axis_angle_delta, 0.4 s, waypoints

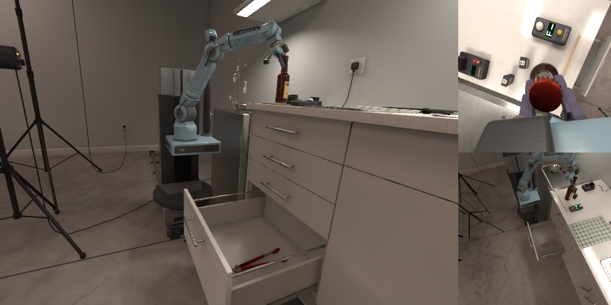R 502 414 919, 42 26 -87, 50 -87 -1, 30. Camera 1413 -293 738, -88 40 -25, 41 91 5

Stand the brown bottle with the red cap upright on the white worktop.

position: 0.0 0.0 -0.8; rotation: -0.65 -0.76 -0.04 0.1; gripper: 0.0
